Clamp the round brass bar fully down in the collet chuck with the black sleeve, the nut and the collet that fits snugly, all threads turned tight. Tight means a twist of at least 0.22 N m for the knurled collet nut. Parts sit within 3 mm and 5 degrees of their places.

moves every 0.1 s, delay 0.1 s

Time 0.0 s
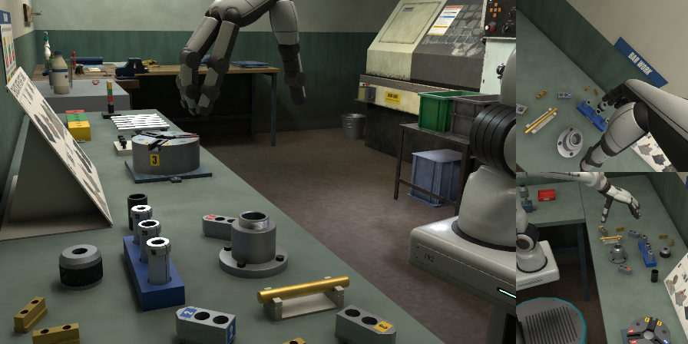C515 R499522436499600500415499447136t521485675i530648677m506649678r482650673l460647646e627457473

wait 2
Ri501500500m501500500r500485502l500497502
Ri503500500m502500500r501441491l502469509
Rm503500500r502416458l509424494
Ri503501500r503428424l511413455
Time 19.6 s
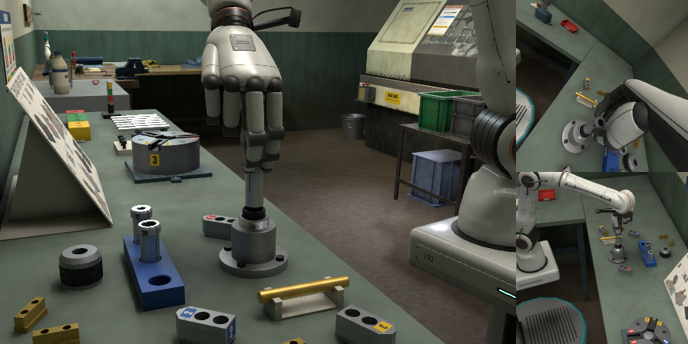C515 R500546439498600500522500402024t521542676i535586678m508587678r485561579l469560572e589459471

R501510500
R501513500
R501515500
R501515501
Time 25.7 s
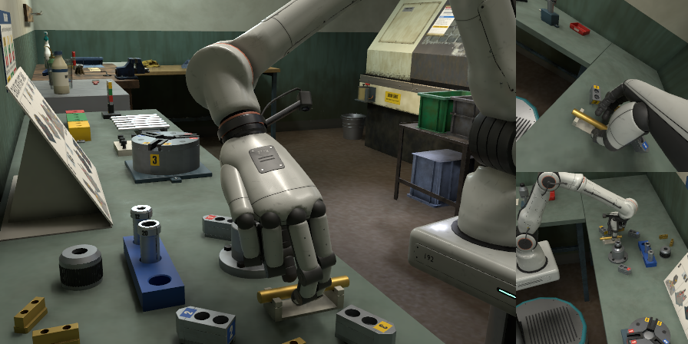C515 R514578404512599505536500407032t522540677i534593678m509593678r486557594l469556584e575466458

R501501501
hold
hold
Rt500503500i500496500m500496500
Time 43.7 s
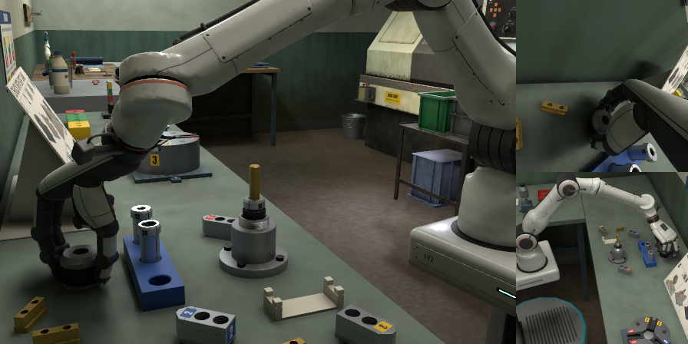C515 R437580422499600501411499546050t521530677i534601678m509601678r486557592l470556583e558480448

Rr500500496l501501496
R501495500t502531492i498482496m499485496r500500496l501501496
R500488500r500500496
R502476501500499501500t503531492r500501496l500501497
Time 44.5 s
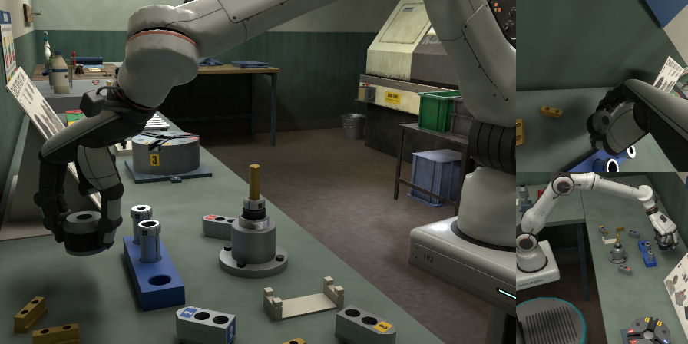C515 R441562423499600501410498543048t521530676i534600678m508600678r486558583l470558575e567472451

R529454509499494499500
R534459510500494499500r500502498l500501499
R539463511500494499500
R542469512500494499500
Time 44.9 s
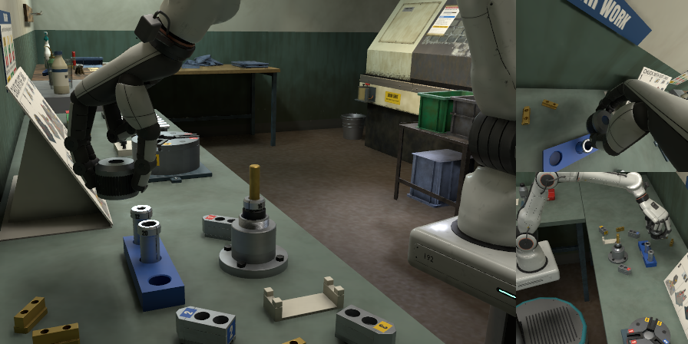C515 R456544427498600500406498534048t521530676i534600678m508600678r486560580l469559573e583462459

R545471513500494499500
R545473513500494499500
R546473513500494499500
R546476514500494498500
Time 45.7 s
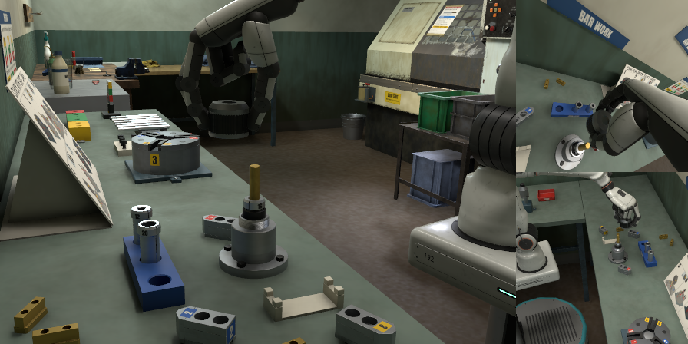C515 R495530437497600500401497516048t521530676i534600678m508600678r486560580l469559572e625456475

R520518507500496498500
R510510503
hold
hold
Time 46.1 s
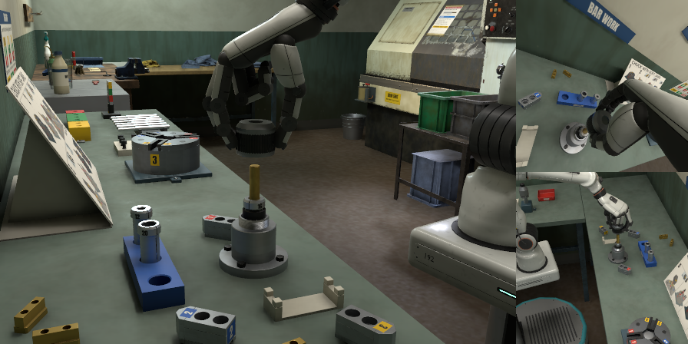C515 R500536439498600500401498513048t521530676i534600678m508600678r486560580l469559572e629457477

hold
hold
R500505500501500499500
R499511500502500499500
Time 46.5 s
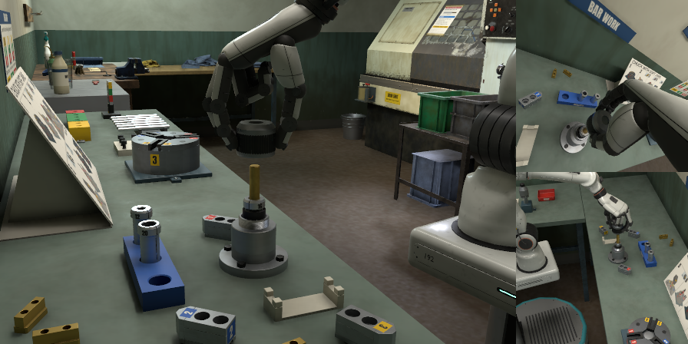C515 R500537438499600500401499513048t521530676i534600678m508600678r486560580l469559572e629457477

R499516500
R500518500
R500520500
R500521501
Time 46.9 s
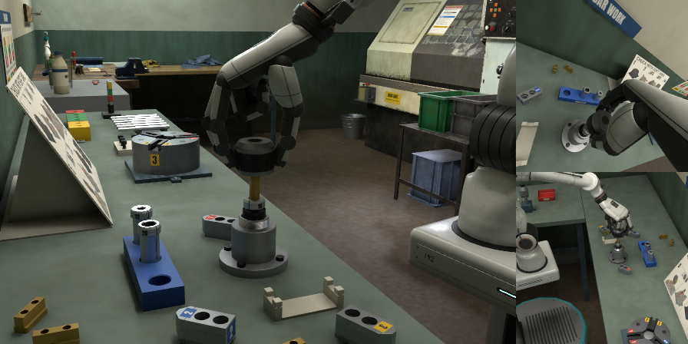C515 R500546438500600502401500513048t521530676i534600678m508600678r486560580l469559572e626457476

R500520501
R501520501
R501520500
R501518500
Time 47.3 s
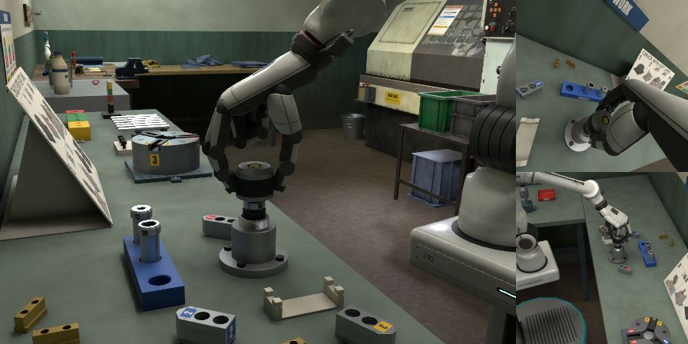C515 R500555438500600502401500513048t521530676i534600678m508600678r486560580l469559572e623456475

R501514500
R500510501
R500507500
R501506501
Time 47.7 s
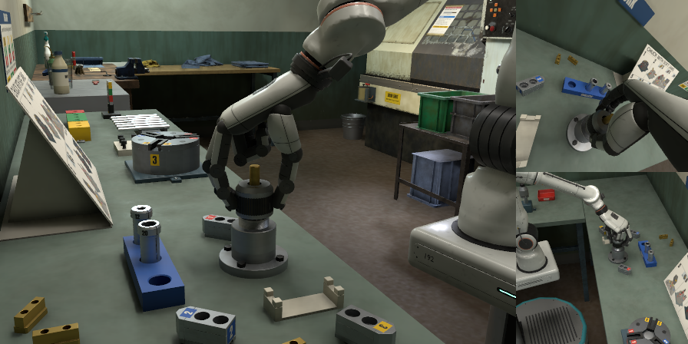C515 R500561438500600501401500513048t521530676i534600678m508600678r486560580l469559572e621456474

R501505500
R501505501
hold
hold
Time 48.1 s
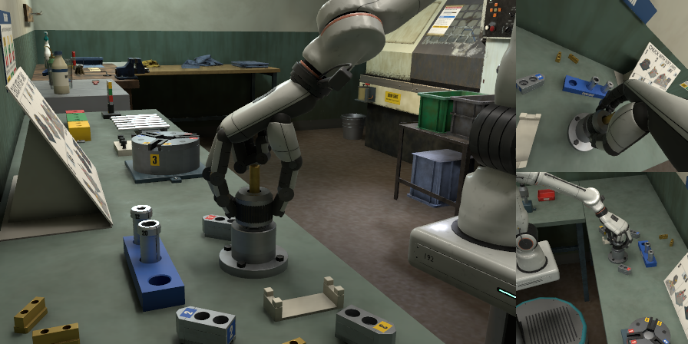C515 R500563438500600501401499513048t521530676i534600678m508600678r486560580l469559572e620456474

hold
R501500500500514500500t502529493i498483496m500487496r499501499
R501500500500528500500t501526494i498485496m500488496
R500500500500535500500t501523495i498486497m500489497
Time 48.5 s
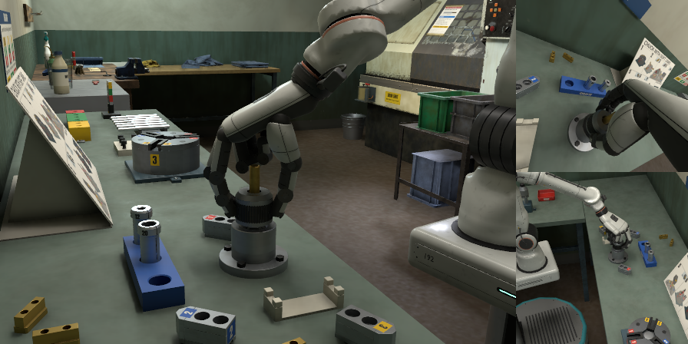C515 R500563438499600501405499532049t521530676i534600678m509601678r485561579l469559572e617456473

R500500501500540499500t502522496i498487497m500490497
R500499501501546499500t502521496
R500499501501550499500t502520496i498488497m500491497
R500500500501552499500
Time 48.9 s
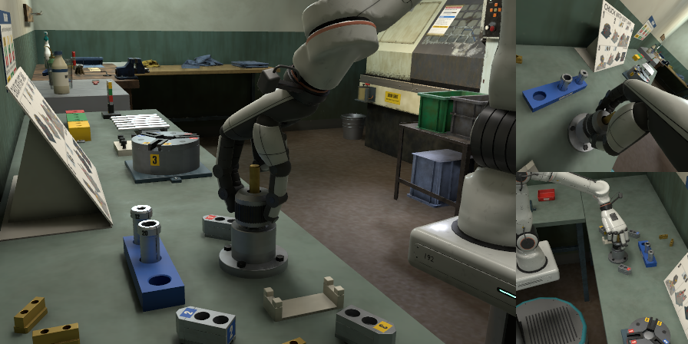C515 R499563438499600500445500584049t521529677i534599678m509600678r485561579l469559572e602457464

R500500500500553499500
R500499500500552499500t502520496m500492498
R500499501500552498500
R500500501500552498500t503520496
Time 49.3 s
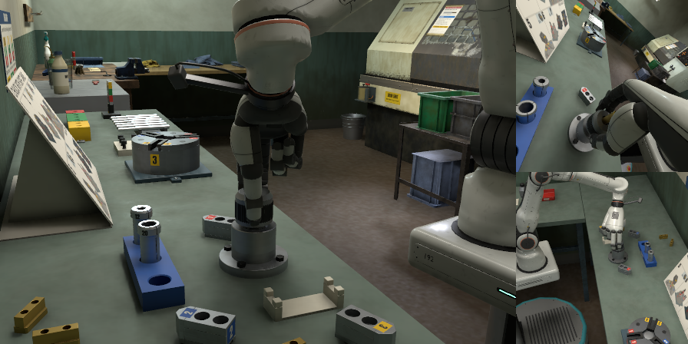C515 R499563439500600499521501598049t520530677i534599678m509601678r485561579l469559572e582464453

R500500500500552499500
R501499500499552500500
R501499501499552500500
R501500501499553499500
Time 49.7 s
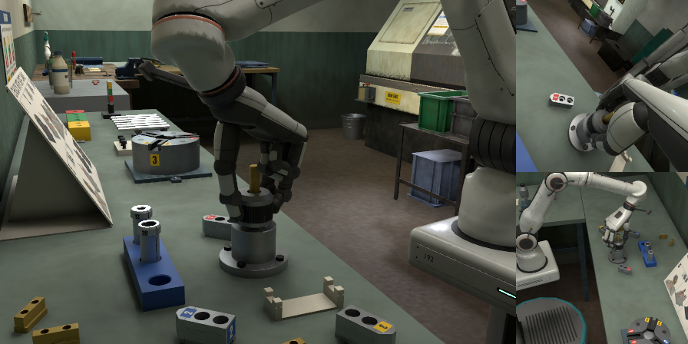C515 R500563439499600500584501554049t520530676i534600678m509601678r485561579l469559572e568471453

R500500500499552499500
R500499501498551500500
R500499501498534500500
R500499501498514500500
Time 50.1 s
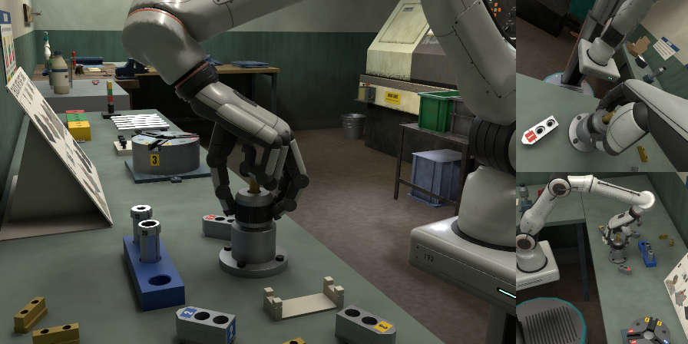C515 R500563439499600499599500489049t520530676i534600678m509601678r485561579l469559572e563473460

R500499500499503501500
Rt504519496m500490497
hold
R500500500t503516497i498490498m500492498
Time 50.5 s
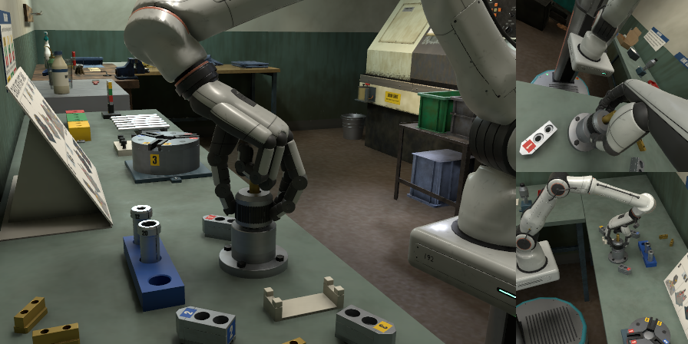C515 R500563439499600499599501487049t521530676i534600678m509601678r485561579l469559572e564472460

Rt501507499i499496499m500497499
R500499501t499500500i500501500m500501500
Rt499499500m500501500
R500500501500498500500t499498500i500501500m500502500
R500500500500483500500t500498500i500502500m500502500
R500500499501463500500t500495500i500504500m500504500r500500501l500500501
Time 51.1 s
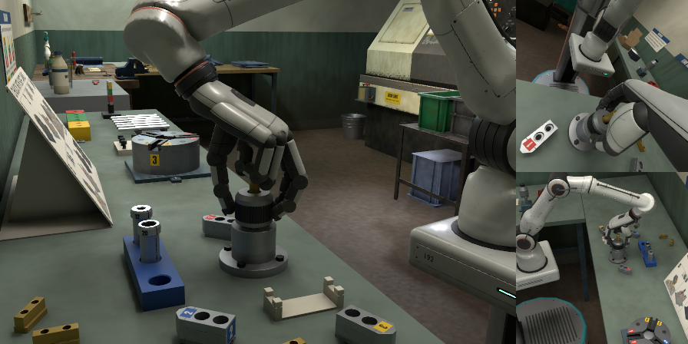C515 R500563439499600498600501497055t521528677i534603678m509605678r485561579l469559572e563473459

R500500498502451500500t500494500i500509500m500507500r501496504l500500504
R501500499502449500500t500496500i499507500r500497509l501497507
R502499499501449500500i499503500m500503500r500498506l501497508
R502499500501449500500r500500504l501498506
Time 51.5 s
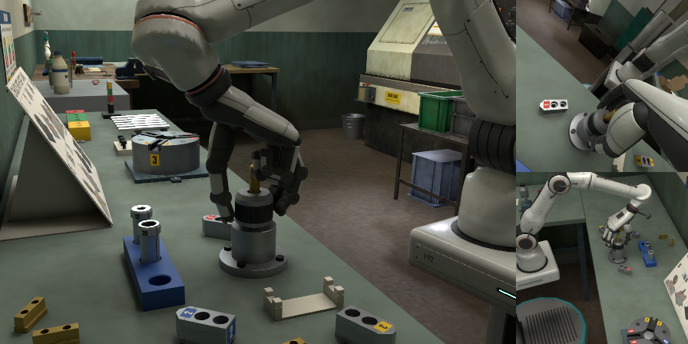C515 R499564438499600499575501566067t521523677i534611678m509611678r486557587l469557579e569470452

R502499500501449501500r500500503l500500502
R502499500501449501500l501500502
R502498500501449500500r500500503l501500502
R502499500501449500500r500500503l501499503
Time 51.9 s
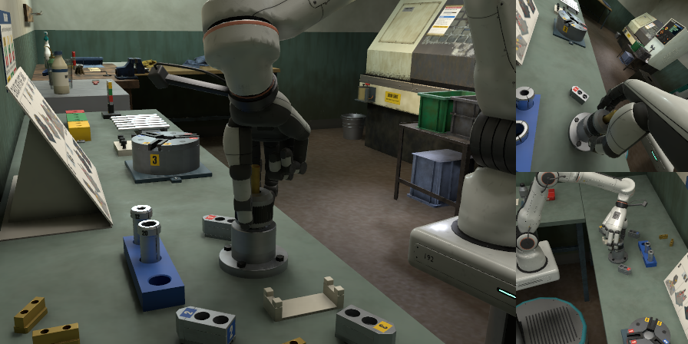C515 R500564438500600499508501600066t521523677i533610678m509611678r486557590l469556583e585463454

R501499501500449501500r500500503
R502498501500450501500r500500503
R502498501500450501500
R502499501500450501500
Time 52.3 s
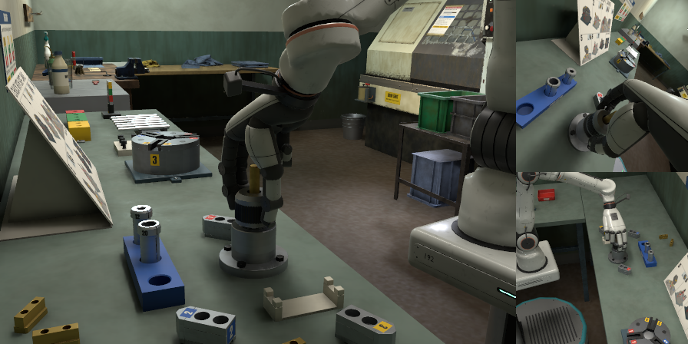C515 R499563438500600500437500578066t521523677i533610678m509611678r486557594l470556585e604457465

R502499501499454501500
R502499501499461501500
R502499501499465501500
R501499501499472501500
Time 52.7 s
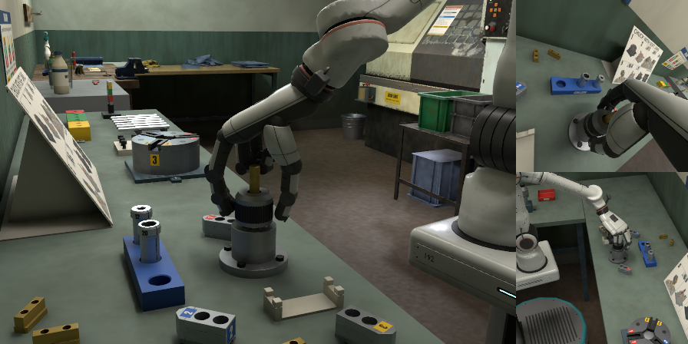C515 R500564438500600501403500526066t521523677i533610678m509611678r486557594l470556585e618456473

R500499501499480501500
R500499501499483501500
R501499501499483500500
R501499501499484500500
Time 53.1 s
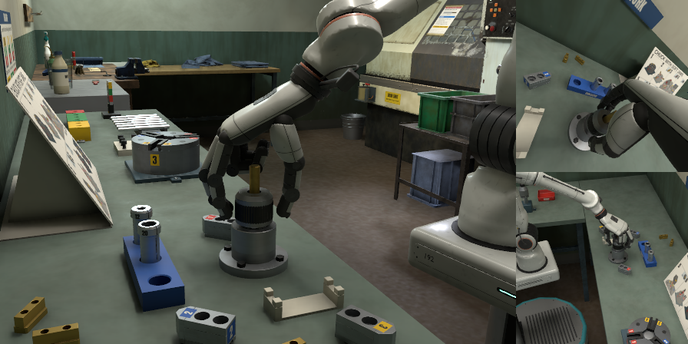C515 R500563438500600501400500497066t521523677i533610678m509611678r486557594l470556585e622456474

R500499501499484500500
R500500501499484500500
R500500501499484500500
R500500501500485500500
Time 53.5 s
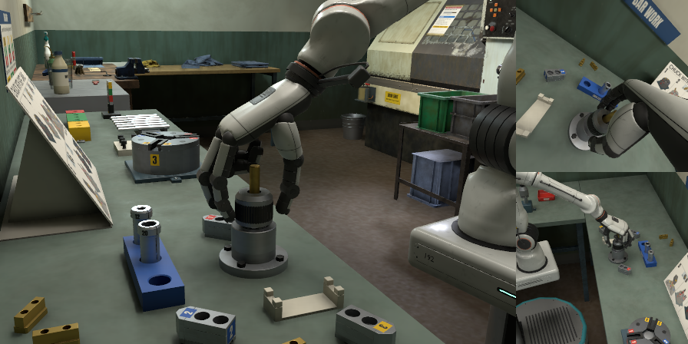C515 R500564439499600501404500472066t521523677i533610678m509611678r486557594l470556585e622456473

R500499500500485500500
R500499500499485500500
R500500501499484500500
R500500501499483500500
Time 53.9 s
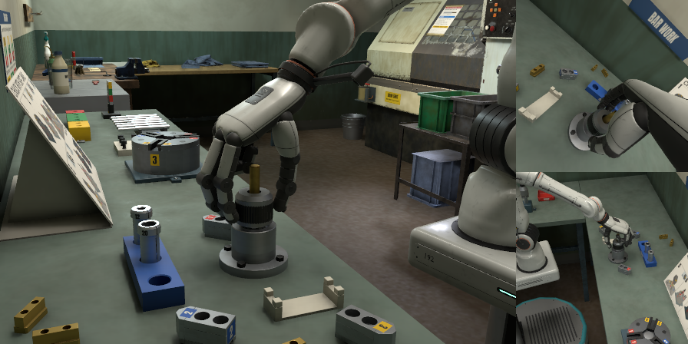C515 R500563439499600501413500451066t521523677i533610678m509611678r486557594l470556585e619456472

R500500500499479500500
R500499500500476500500
R499499501500475500500
R500500501499473499500
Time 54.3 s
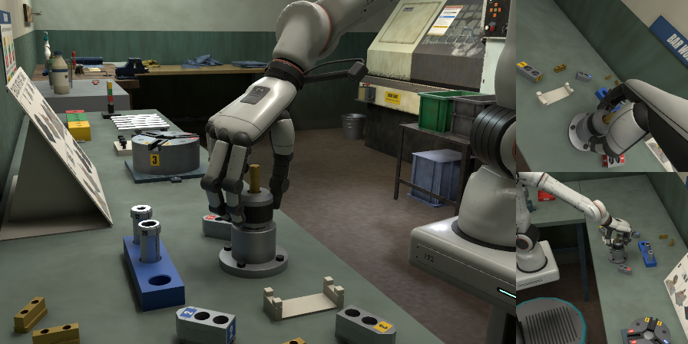C515 R500563439498600501435499424066t521523677i533610678m509611678r486557594l470556585e612456471

R500501501499467499500
R500501501500461499500
R500500501500456499500
R500500501500452499500
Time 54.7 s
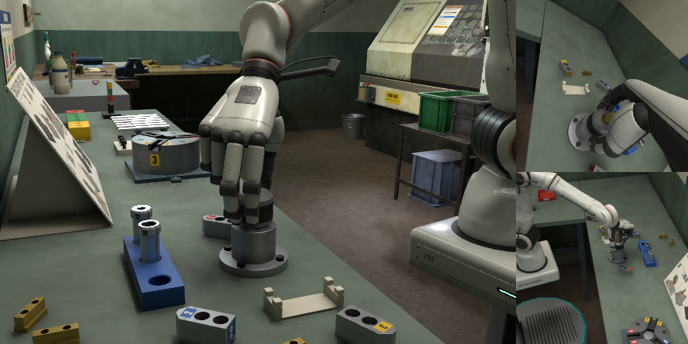C515 R500563439497600500486500401066t521523677i533610678m509611678r486557594l470556585e595458471

R500501501501450498500
R500501500501451498500
R500501500501467498500
R500501501501487498500
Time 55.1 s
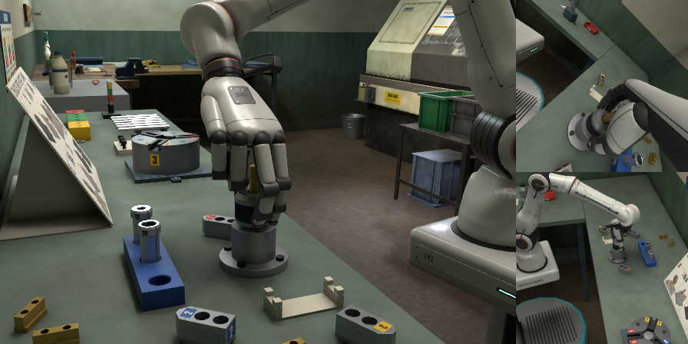C515 R499563438497600499549501413066t521523677i533610678m509611678r486557594l470556585e577464470

hold
hold
hold
hold
R502499501
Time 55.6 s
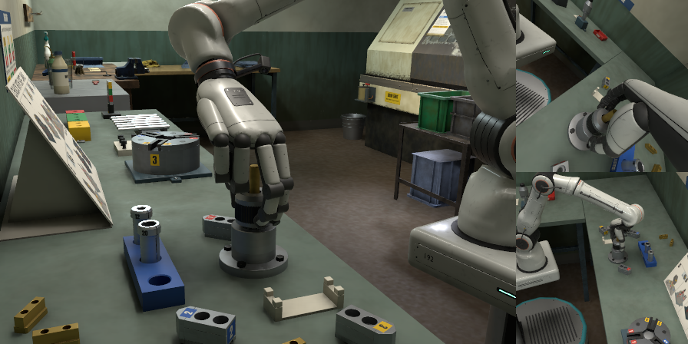C515 R499564439499600500551500414066t521523677i533610678m509611678r486557594l470556585e575465469

hold
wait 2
Rt501504500i500495500m500495500
Rt501505500i500494500m500494500
Ri500494500m500494500
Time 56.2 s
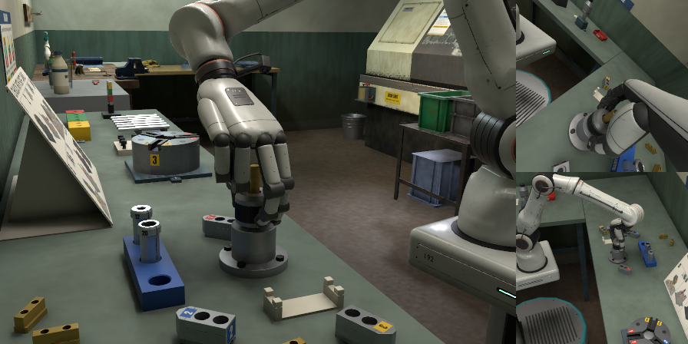C515 R500564439499600500551501414062t521525677i533608678m509608678r486557594l470556585e576465469

Rt500504500i500494500m500494500
Rt500504500i500499500m500494500
Rm500499499
R501500501t500501500i500497499m500498499
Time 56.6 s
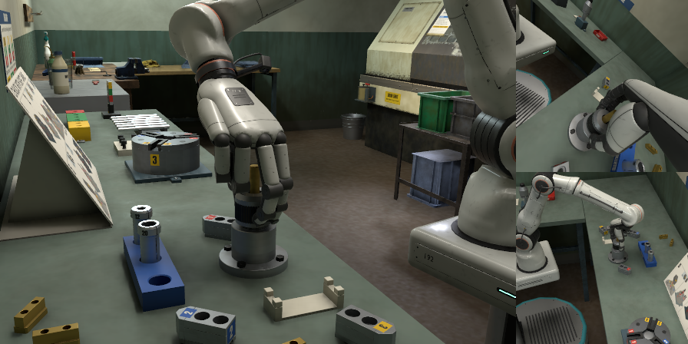C515 R500564439499600500551500414053t521529677i534604678m509603678r486557594l470556585e576465469

Rt500508499i500493499m500495498r500500498l500500498
Rt501514497i499489498m500491498r500500496l501500496
Rt501518496i499489498m500489497r500500496l501501496
R501499501500508500500r500500496l501501496
R501499501500527500500t501518497i499489498r500500496l501501496
R502499501500544500500t502518497r500500496
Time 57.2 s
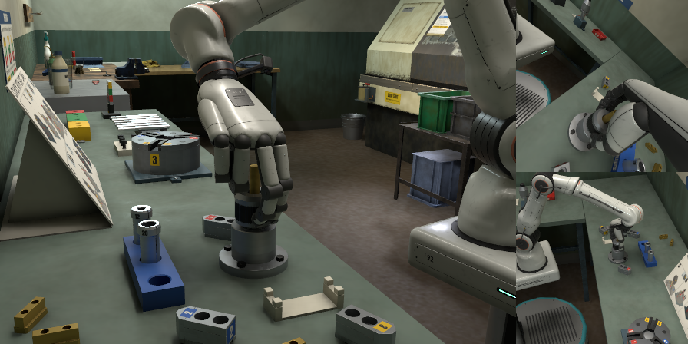C515 R500564439499600500542500409050t521530676i534602678m509602678r486557589l470557580e580463470

R502499501500551501500r500501496l500501497
R502499501500550501500r500501496l500501497
R502499501500546501500
R502499501500543502500r500501496l500501497
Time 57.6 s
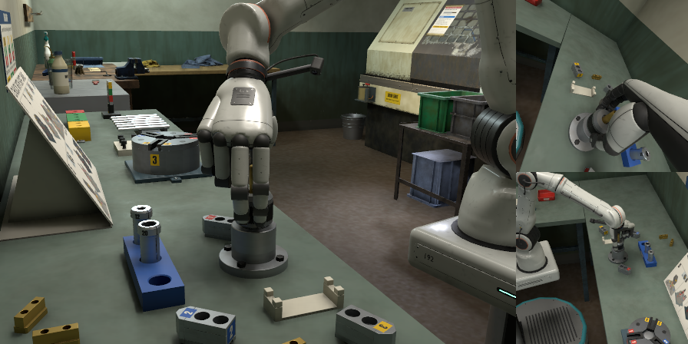C515 R500564439501600500471501404050t521530676i534602678m509602678r486558584l470558576e600457471

R502499501500536502500
R502499501500530502500
R502500501501526501500t503518497r499502498l500501499
R502500501501524501500
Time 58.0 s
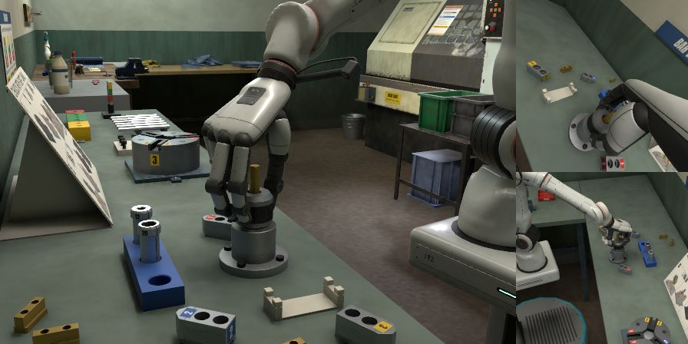C515 R500564439500600500428500431050t521531676i534602678m509602678r486559581l469559573e614456471

R502500501501521501500
R502500500501518501500
R502500500501516500500
R502500501500516500500
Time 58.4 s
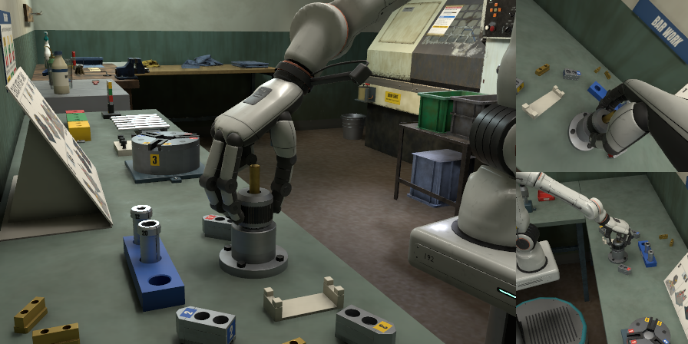C515 R500564439499600500410499456050t522531677i534603678m509602678r486560580l469560573e620456472

R502500500500516500500
R502500500501516500500
R502500500501516500500
R502500500501516500500
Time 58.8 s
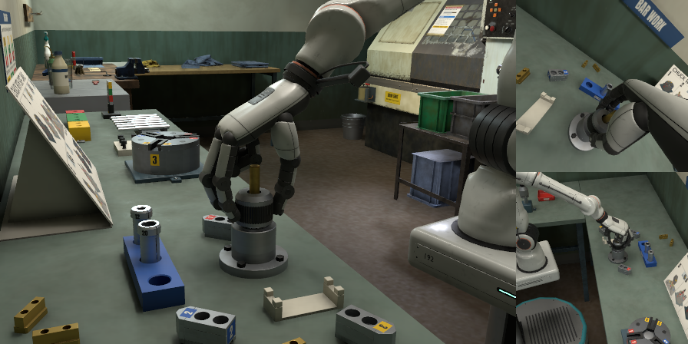C515 R500564439499600500402499479050t522531677i534603678m509602678r486560580l469560573e622456473

R502500500500516500500
R501500500500517500500
R501500500501517500500
R501500500501517500500
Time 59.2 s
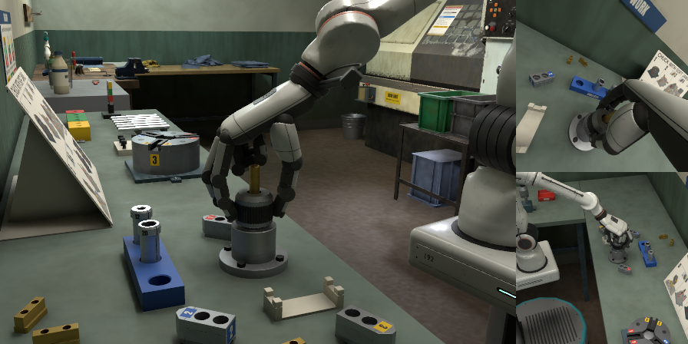C515 R500564439499600499400499503050t522531677i534602678m509602678r486560580l469560573e622456474

R501500500501520500500
R501500500501528500500
R501500500501534500500
R501500500500541499500
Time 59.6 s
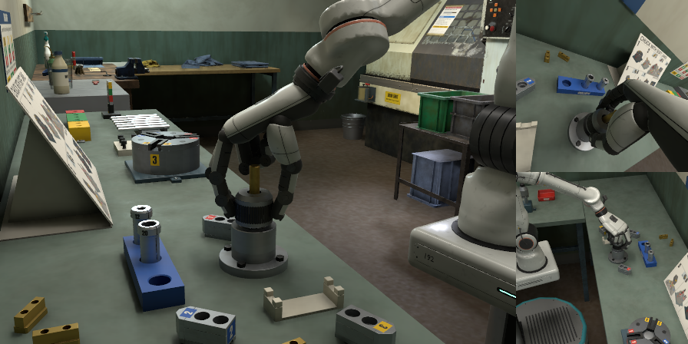C515 R500564439499600500408499539050t523531677i534603678m509602678r486560580l469560573e615456472

R500500500500546499500
R500500500501549499500
R500500499501551499500
R500500499501551499500
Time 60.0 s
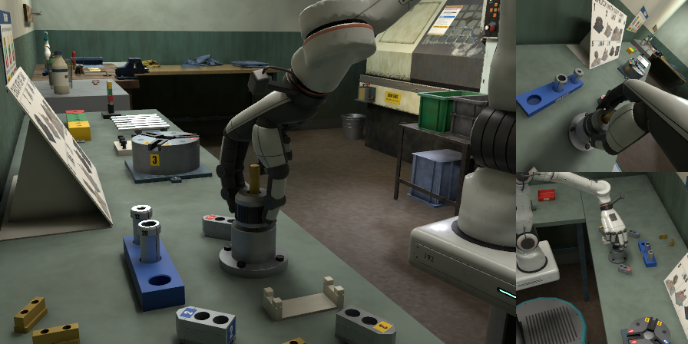C515 R500564438498600499455500589050t523530677i534602678m509601678r486560580l469560573e597458460

R500499500501551499500
R500500500500551499500
R499500500499550499500
R499499501499550499500
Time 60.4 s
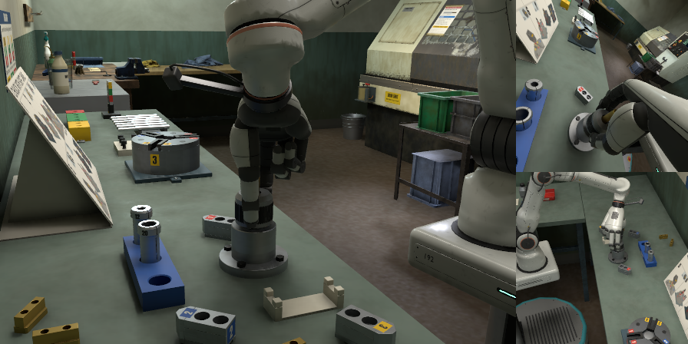C515 R500564438498600500530501595050t522530677i534602678m509601678r486560580l469560573e578466452

R499500501499550499500
R499500501499551499500
R500499501499551499500
R500500501499551499500
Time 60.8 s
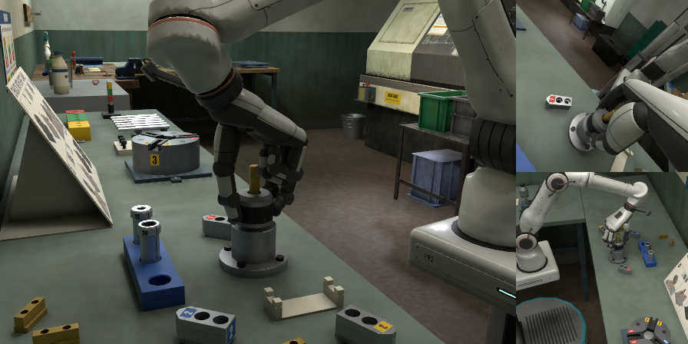C515 R500564438498600501588501548050t522530677i534602678m509601678r486560580l469560573e566472454

R500500502499550500500
R500499502498537500500
R500499501498517500500
hold
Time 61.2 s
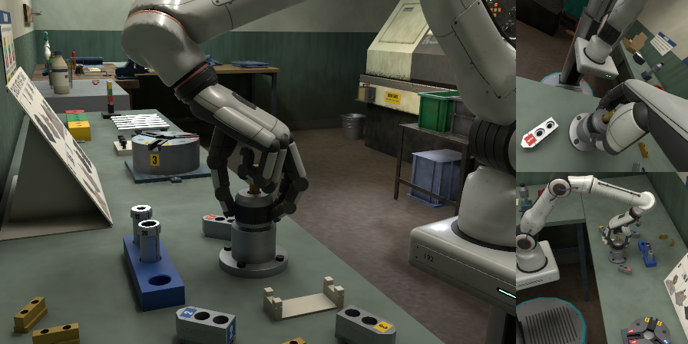C515 R500564439499600501599501488050t521530677i534602678m509602678r486560580l469560573e563473459

hold
Rt501518496m500491498r500501499
Rt501508498i499495499m500496499r500501500
R500498501t500499500i500501500m500500499r500499500
R501499501m500501500r500499500
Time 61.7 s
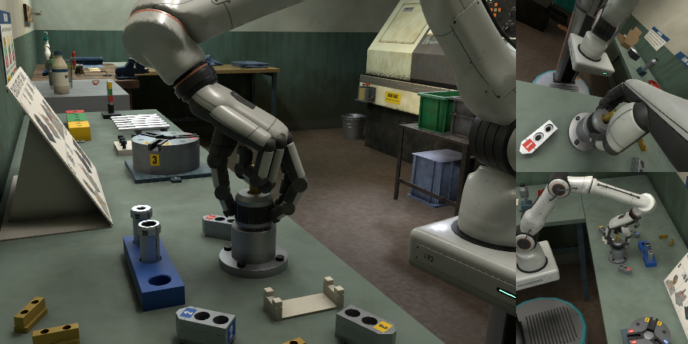C515 R500564439499600500599501487052t522530677i534603678m509602678r486560580l469560573e563473460

R501499501500497500500t500498500i500501500m500501500
R501499501500479500500t500498500i500502500m500502500
R501500500500460500500t500497500i500503500m500503500
R501500499500450500500t500494500i500507500m500507500r500498503l500500503
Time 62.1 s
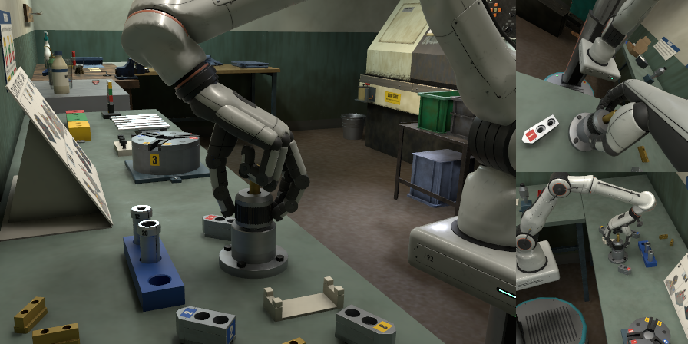C515 R500564439499600499598501518057t522527677i534605678m509605678r486559580l469560572e564473456

R501499499501449500500t500495500i500505500r500498508l501497507
R501499500501449500500m500504500l500498505
R501499500501449500500t500499500l501497507
R502499500501448501500m500499500r500500503l501498505
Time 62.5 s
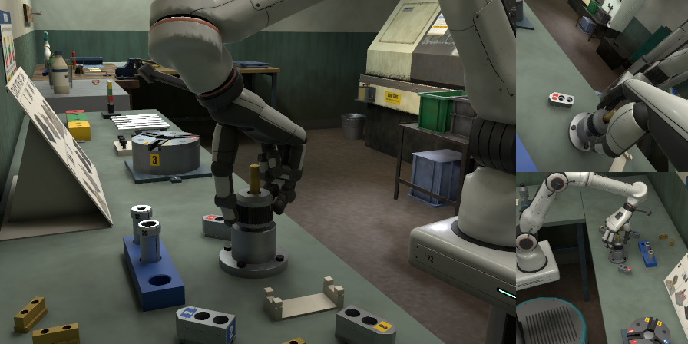C515 R499564439500600499558501582067t522522677i534610678m509611678r486557587l469557579e573468452

R502499500501450501500r500500503
R502498500501449500500r500500503l501500503
R501498500501449500500r500500503
R502499500500449501500r500500503
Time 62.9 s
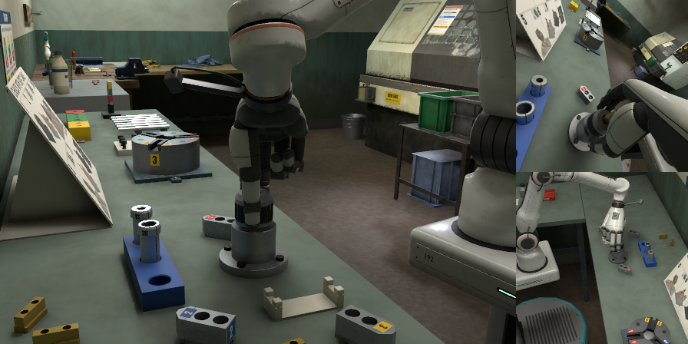C515 R500564438500600500485500599067t522522677i534610678m509610678r486557591l470556584e590460456

R502499501499449501500r500500503
R502499501499449501500
R502499501500450501500
R502499500500456501500
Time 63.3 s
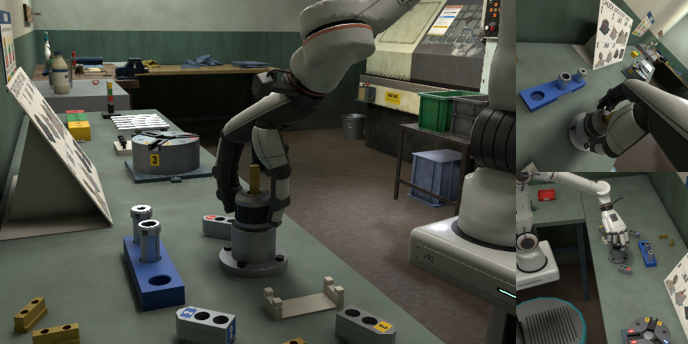C515 R500564439501600501421500561067t522522677i534610678m509610678r486557594l470556584e609456468

R502498500499462501500
R501499501498467501500
R501499501498474501500
R501499501499480501500
